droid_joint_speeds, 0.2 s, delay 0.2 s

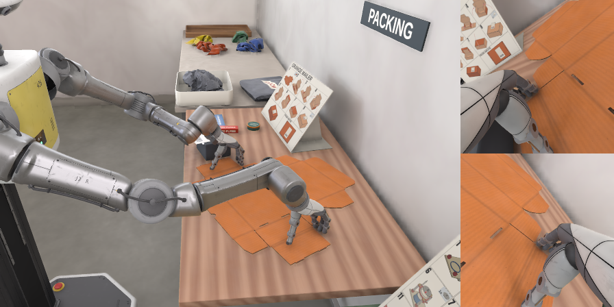R joints 59 12 -21 43 34 -61 -8, 853 -149 19, -4 -6 -100, 89 46 -6, 104, tips 9 -10 133, 25 112 135, 6 113 135, -11 113 131. L joints 38 41 -50 104 22 -90 79, 661 246 19, -7 1 -100, -91 -40 6, 104, tips 9 10 133, 25 -112 135, 6 -113 135, -11 -113 131. Torso joints 718. Base. Camera 553 -920 756, 9 86 -51, 100 -10 1

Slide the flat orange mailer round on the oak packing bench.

[0.06, -0.03, -0.02, -0.13, 0.03, 0.03, -0.03, 0.00, 0.000, 0.000, 0.000, 0.000, 0.000, 0.000, 0.000, 0.000, 0.000, 0.000, 0.000, 0.000, -0.01, 0.01, 0.01, -0.02, 0.01, 0.04, -0.01, 0.00, 0.000, 0.000, 0.000, 0.000, 0.000, 0.000, 0.000, 0.000, 0.000, 0.000, 0.000, 0.000, 0.000, -0.134, -0.177, -0.02]
